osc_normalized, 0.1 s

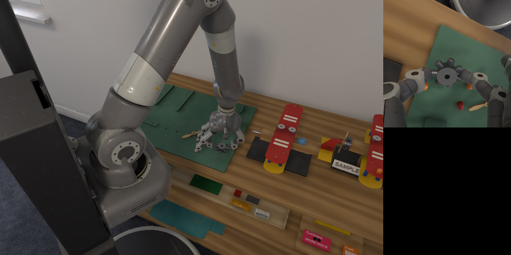R 464 75 831, -2 2 -100, -78 63 3, 46, tips 0 -38 176, 30 96 176, 0 31 178, -30 94 176. Base. Camera -50 -518 1636, 40 63 -67, 84 -55 -2

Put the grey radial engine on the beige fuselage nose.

[0.020, 0.002, -0.001, -0.029, 0.033, 0.051, 0.58, 0.000, 0.000, 0.000, 0.000, 0.000, 0.000, 0.000, 0.000, 0.000, 0.000, 0.000, 0.000, 0.000, 0.000, 0.000]
